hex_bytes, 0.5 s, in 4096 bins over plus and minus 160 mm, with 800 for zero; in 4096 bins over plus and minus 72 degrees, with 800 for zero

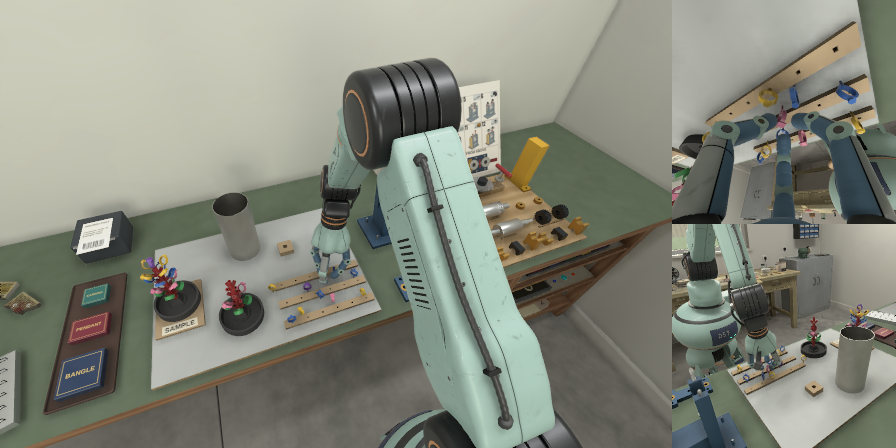R -24 679 464, -12 95 -29, 72 -12 -69, 21, tips 0 -18 147, 16 9 147, -16 9 147. Base. Camera 736, 0 73 69, 100 0 0

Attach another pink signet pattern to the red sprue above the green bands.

81D7FA8C7800800800EFA8008407FF7BE7DA8018427DA801800800800
